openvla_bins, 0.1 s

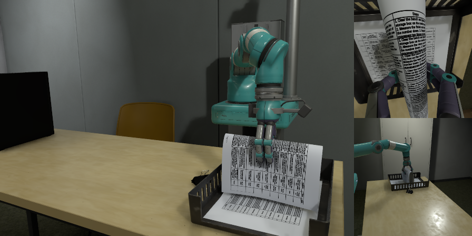R 207 85 673, 2 100 6, -51 6 -86, 35, tips 0 -25 122, 10 24 123, -10 24 123. Camera 323, -3 -98 -18

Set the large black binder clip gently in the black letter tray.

128 128 128 128 128 128 108 128 123 128 128 133 128 128 133 128
